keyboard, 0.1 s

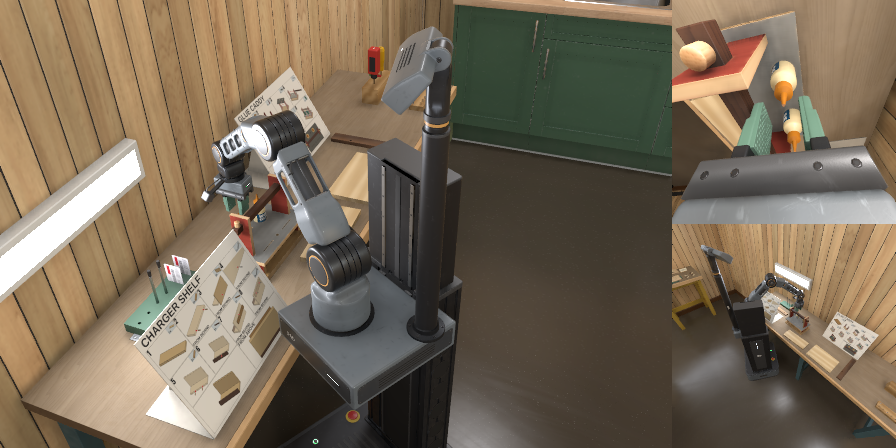R -337 1113 1540, -1 100 0, -90 0 43, 34. Base. Camera 1305, -3 61 79, 100 5 0

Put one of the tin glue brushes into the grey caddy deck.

> a10 r7 s1 e1 j1 x6
